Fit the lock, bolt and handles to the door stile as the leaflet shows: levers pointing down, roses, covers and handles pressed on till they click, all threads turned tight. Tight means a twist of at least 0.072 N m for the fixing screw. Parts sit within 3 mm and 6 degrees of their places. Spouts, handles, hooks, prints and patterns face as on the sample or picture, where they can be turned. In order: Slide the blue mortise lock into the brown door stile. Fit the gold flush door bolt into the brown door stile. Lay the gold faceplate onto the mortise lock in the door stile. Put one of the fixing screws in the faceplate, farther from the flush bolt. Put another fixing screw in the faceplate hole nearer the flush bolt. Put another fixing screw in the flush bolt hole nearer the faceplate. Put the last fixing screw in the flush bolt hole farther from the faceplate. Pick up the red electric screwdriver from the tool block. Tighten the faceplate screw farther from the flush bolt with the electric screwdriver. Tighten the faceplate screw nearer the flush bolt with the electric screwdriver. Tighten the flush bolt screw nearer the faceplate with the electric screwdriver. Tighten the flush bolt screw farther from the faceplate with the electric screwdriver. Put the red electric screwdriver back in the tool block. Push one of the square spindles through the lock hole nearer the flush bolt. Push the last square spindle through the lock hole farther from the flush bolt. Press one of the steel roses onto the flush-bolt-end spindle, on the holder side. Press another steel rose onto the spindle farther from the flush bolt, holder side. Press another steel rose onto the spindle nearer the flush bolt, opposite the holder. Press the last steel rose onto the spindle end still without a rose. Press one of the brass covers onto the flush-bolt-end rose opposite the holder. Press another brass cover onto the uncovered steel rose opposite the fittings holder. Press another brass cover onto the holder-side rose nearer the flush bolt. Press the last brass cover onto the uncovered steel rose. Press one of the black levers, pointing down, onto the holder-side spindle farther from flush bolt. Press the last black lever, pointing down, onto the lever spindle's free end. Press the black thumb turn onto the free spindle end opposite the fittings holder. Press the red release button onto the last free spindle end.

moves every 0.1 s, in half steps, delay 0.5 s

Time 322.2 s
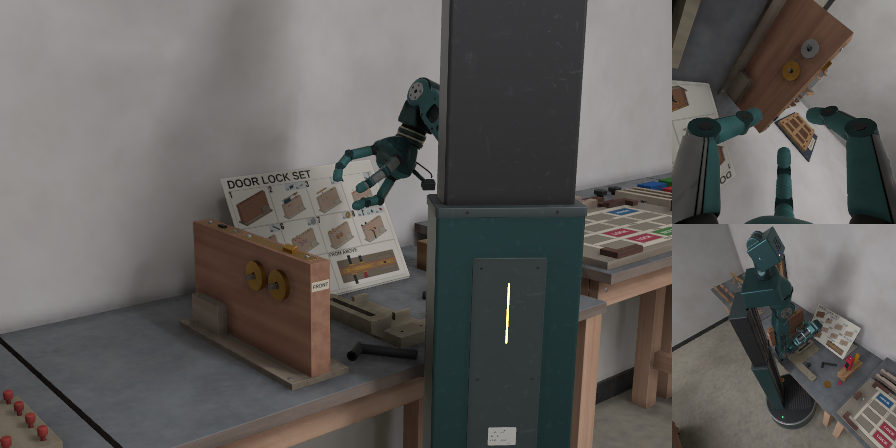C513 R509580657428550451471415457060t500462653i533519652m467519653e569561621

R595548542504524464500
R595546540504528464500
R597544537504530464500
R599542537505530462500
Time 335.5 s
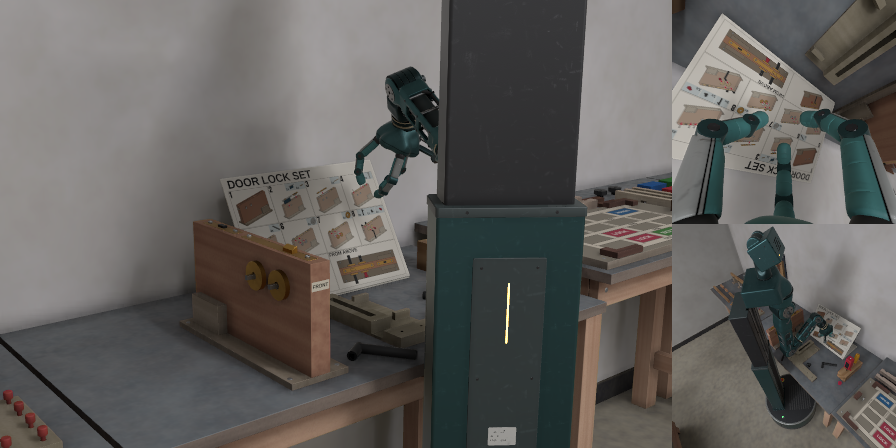C513 R520585702459589518437486424043t500470652i526515652m474515652e566561629

B499500499
B492500492
B480500479
R502498496 B464501463
B451502450
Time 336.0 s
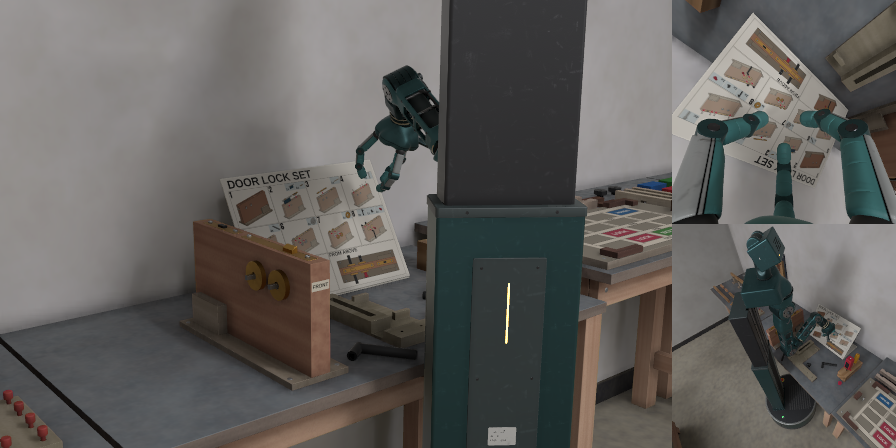C513 R521583706462589525438496422043t500470652i526515652m474515652e566561630

R503494488502502500500 B442503441
R501496492 B438504436
B437504436
B441503441
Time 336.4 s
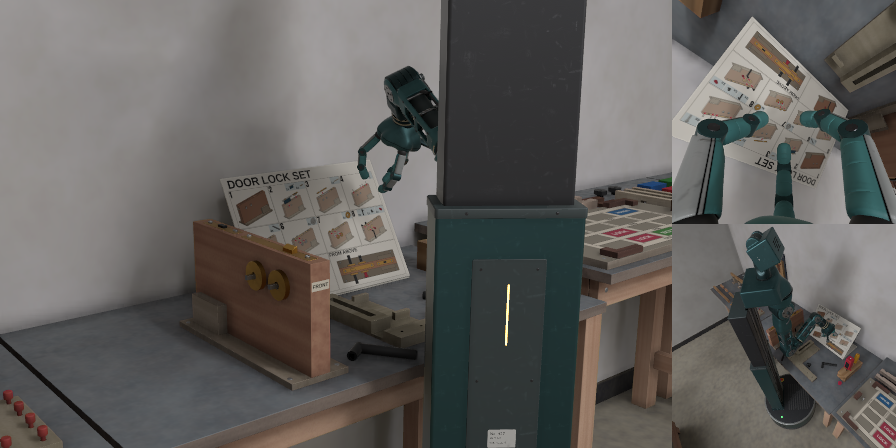C513 R523583705463589526436495423043t500470652i526515652m474515652e566561627

B449502450
B461502460
R500502504 B475501474
hold
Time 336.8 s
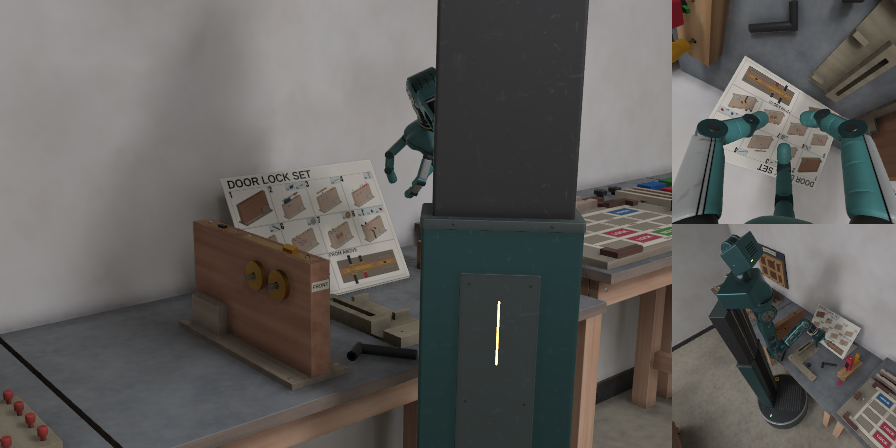C513 R538582687468589532424496435043t500470652i526515652m474515652e568561604

R499504508 B496501509
B494500524
R498502504500498500500 B488500539
B484500553
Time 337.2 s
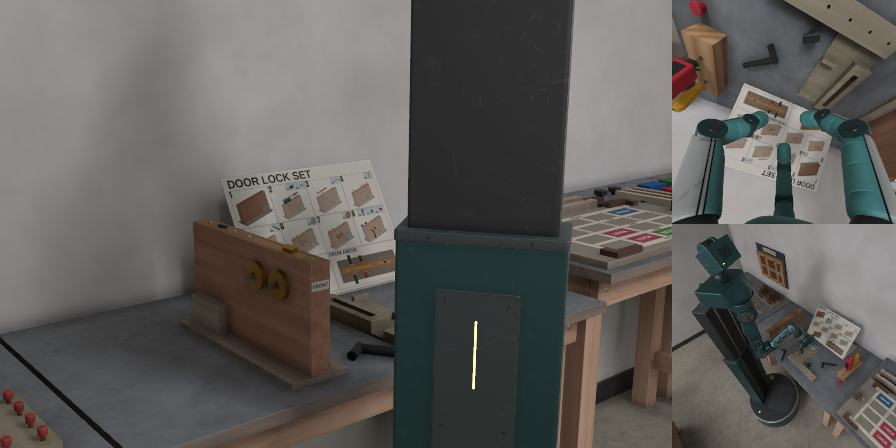C513 R549582668473589537415496448043t500470652i526515652m474515652e566561582

R495496488 B480499563
B477499572
B476499577
B476499578
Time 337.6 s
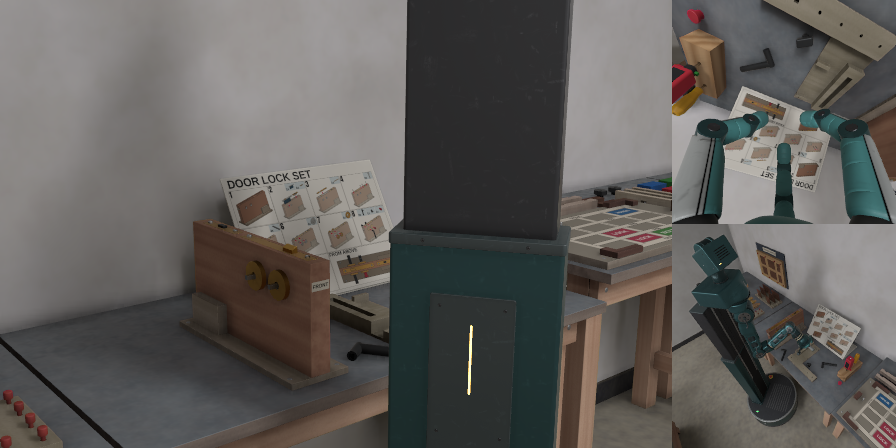C513 R547583666472589536415495447043t500470652i526515652m474515652e564561579

R500500502 B477499577
B478499572
B481499563
B484499551
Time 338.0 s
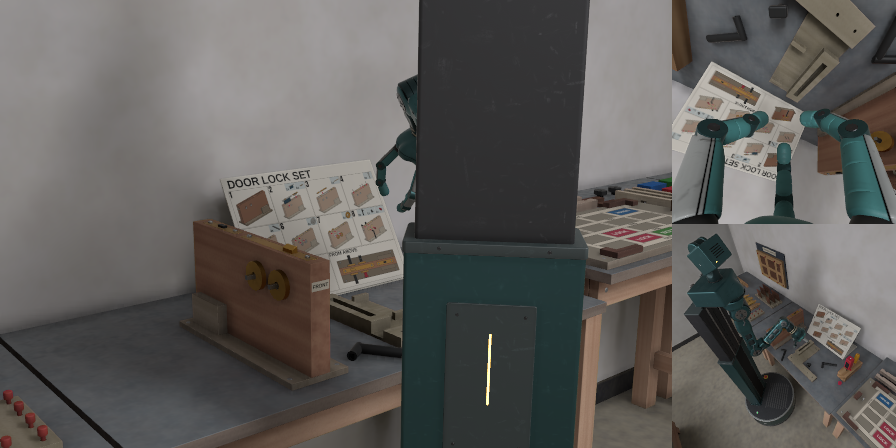C513 R527583654467589532426496433043t500470652i526515652m474515652e560561572

R502500504 B489500536
B494500519
hold
R502502504
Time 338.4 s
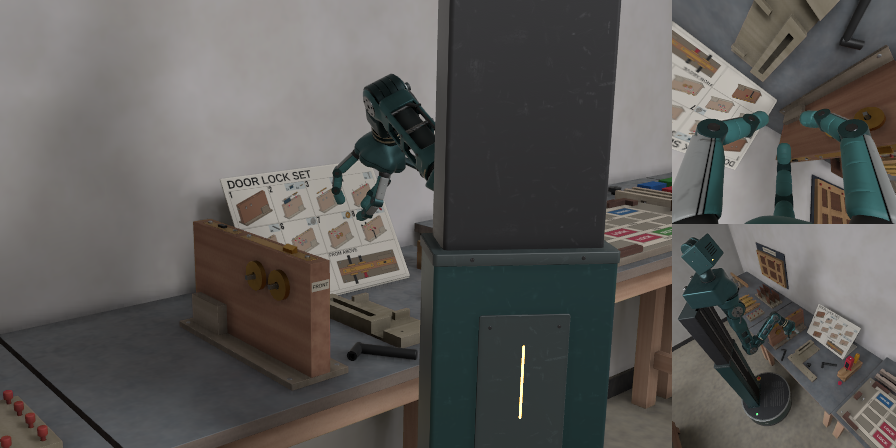C513 R507583636461589524442496419043t500470652i526515652m474515652e555561563

hold
hold
hold
hold
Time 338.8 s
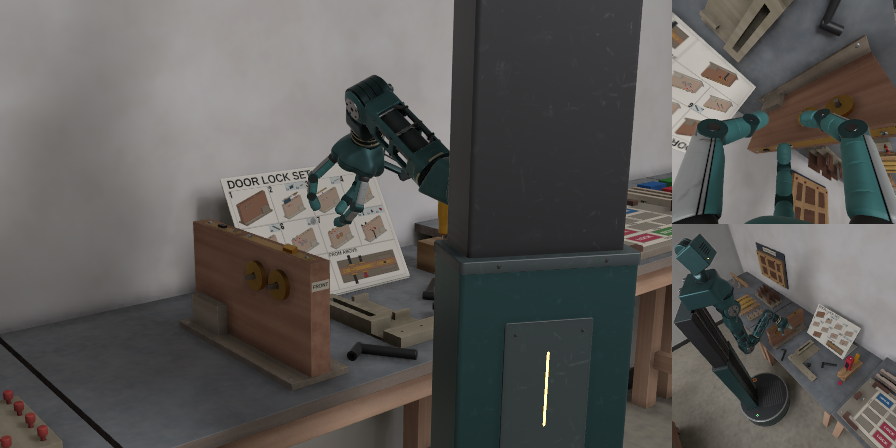C513 R497583625458589519451496413043t500470652i526515652m474515652e554561558

hold
hold
R502510498498500496500
R508524493493500492500
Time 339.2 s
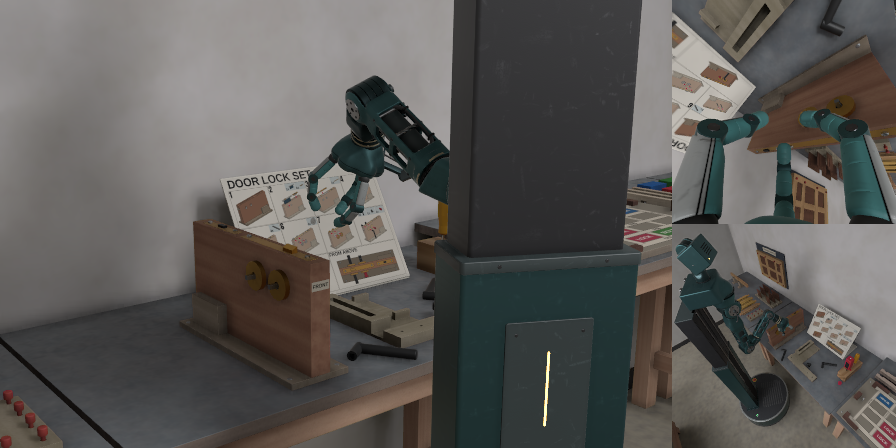C513 R498583626458589519451496413043t500470652i526515652m474515652e554561557

R513548489485500485500
R519570485478502477500
R521588481474502472500
R524598476472500470500
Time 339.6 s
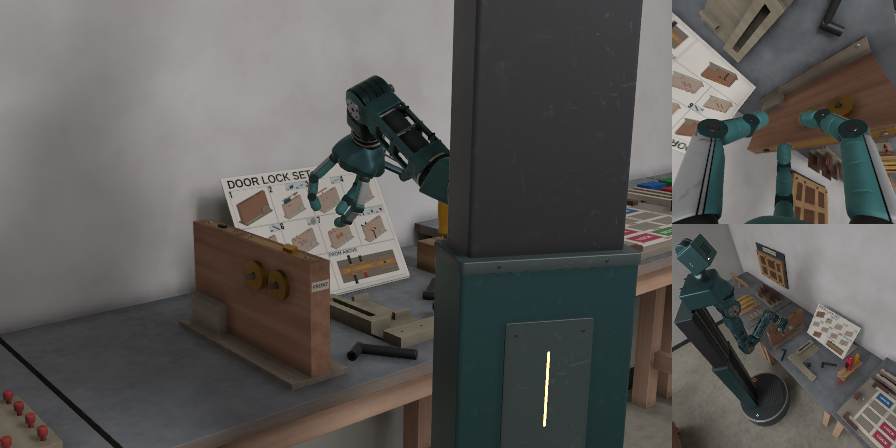C513 R498583626458589519451496413043t500470652i526515652m474515652e554561557

R526604474470498468500
R526602472470498468500
R522596474474500470500
R520588477476500474500
